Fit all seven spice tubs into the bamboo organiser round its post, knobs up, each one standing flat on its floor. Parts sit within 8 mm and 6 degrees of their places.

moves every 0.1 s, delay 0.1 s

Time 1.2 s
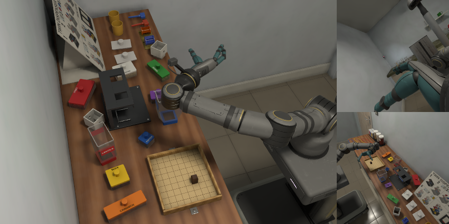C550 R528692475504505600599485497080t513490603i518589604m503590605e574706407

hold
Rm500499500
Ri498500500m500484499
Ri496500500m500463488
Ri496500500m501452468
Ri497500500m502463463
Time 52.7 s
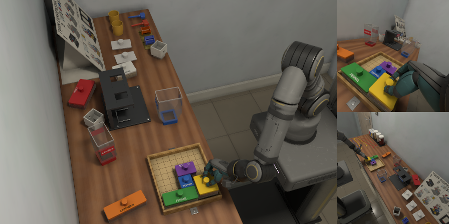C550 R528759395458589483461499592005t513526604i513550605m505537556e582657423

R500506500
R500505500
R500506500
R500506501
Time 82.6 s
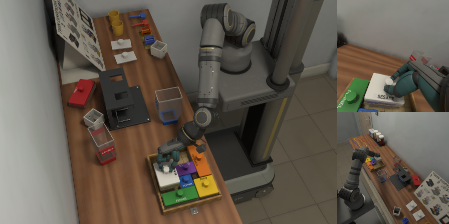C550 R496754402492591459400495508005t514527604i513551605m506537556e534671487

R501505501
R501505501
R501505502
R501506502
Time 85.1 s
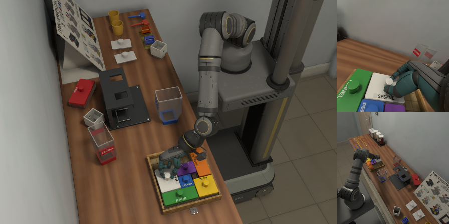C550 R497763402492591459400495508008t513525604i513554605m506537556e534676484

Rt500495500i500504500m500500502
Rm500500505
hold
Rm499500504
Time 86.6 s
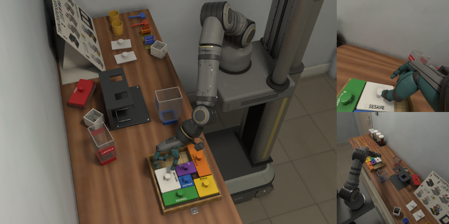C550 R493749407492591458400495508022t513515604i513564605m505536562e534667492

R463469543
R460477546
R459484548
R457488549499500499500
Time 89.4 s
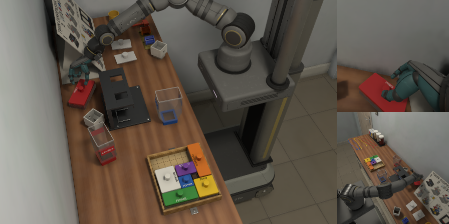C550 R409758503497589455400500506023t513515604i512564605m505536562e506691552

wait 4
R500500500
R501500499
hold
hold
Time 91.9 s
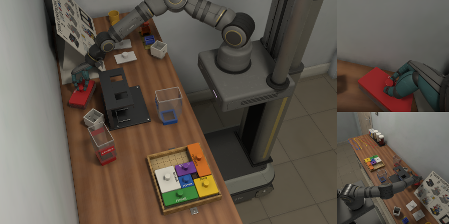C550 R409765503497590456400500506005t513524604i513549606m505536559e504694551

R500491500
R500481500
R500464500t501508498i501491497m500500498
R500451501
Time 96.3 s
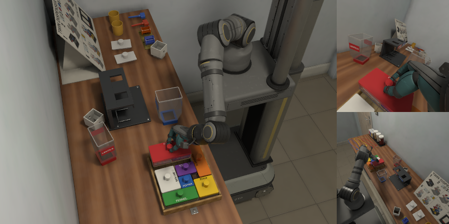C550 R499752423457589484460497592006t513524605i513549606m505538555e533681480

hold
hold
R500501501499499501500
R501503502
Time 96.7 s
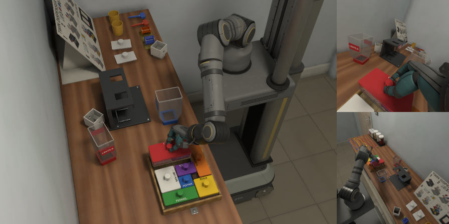C550 R499752424457589484460497591006t513524605i513549606m505538555e533681480

R501504502499498501500
R500505502
R500505501
R500506500
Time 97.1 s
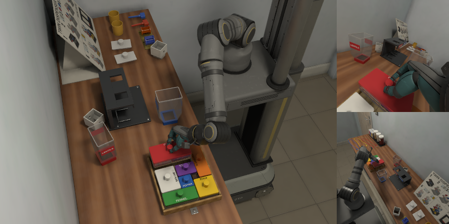C550 R499754424456588482458497591006t513524605i513549606m505538555e532681480

R501505499
R501505499
R502505499
R502505499
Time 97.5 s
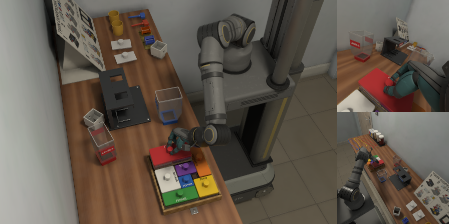C550 R499756423456588482458497591006t513524605i513549606m505538555e533683479

R501505500
R500505500
R500506501
R500506501
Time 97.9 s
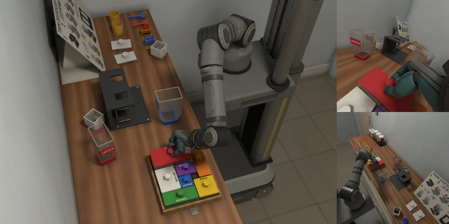C550 R500759423456588482458497591006t513524605i513549606m505538555e533684478

R500506501
R499505500
R499505501
R499506501
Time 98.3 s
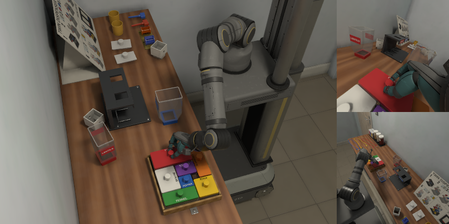C550 R500761423456588482458497591006t513524605i513548606m505538555e532685478

R499506501
R499506501
hold
hold
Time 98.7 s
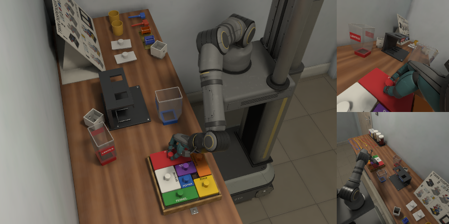C550 R500763423456588482458498591006t513524605i513548606m505538555e532686477

hold
R500500501t500504499i500497499
Rt499500500i500500501
Rt500499500i500501500
Rt500498500i500501500
Rt500498500i500502499
Rt500497500i499503500
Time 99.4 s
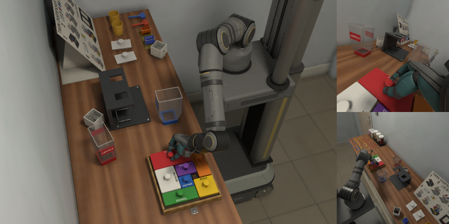C550 R500763423456588482458497591009t513522605i513550606m505538555e532687477

Rt500494500i499509500m500500502
Rt500497500i500508500m500501503
Rt500500499m500499505
Rm500500503
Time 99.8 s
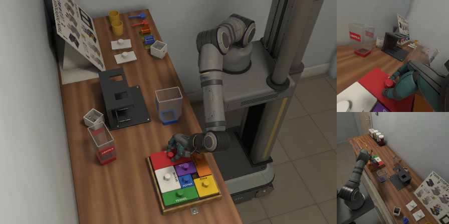C550 R500763423456588482458497591016t513519605i513558606m505537558e532687477

Rt500502500m500500502
Rm500500502
Rm500500502
hold
Rm500500501
Rm500500501
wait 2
R500491501t499495500i499504500m500499501
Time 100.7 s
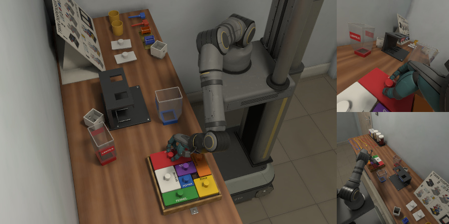C550 R500763423456588482458498591015t513520605i513559606m505537562e532687477

R500481503t499490500i499510500
R503466507t500488500i500511500
R507457513
R512450521
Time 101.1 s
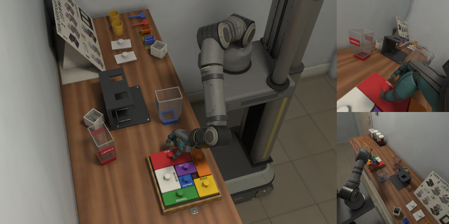C550 R501754425456588482458498591030t513510605i513569606m505536562e533680481

R514449527t500498500
R515453528500501500500
R514459526
R512469521
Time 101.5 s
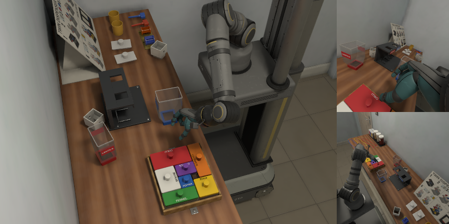C550 R506737434456588482458498591033t513508605i513570606m505536562e536667491

R508478516
R505487510
hold
hold
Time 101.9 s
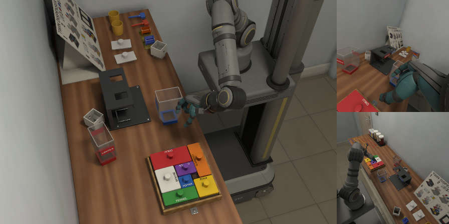C550 R509731438456588482458498591033t513508605i513570606m505536562e539662496

R499499501
hold
hold
hold
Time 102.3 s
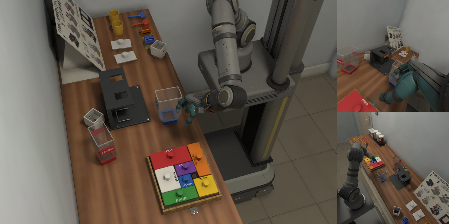C550 R509731438456588482459498591033t513508605i513570606m505536562e539662496

hold
hold
hold
hold
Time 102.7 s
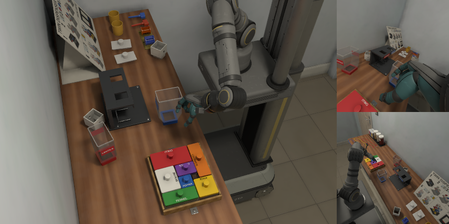C550 R509731438456588482459498591033t513508605i513570606m505536562e539662496

done
